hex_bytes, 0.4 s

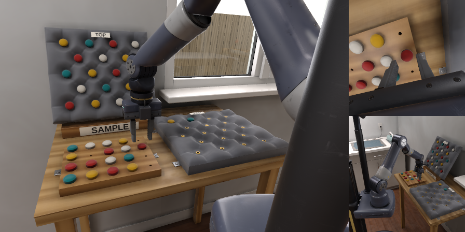R -89 318 607, -1 100 0, 93 1 37, 41. Base. Camera 359, 2 37 93, 100 -5 0

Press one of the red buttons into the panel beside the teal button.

801806919800800800A0D800800800
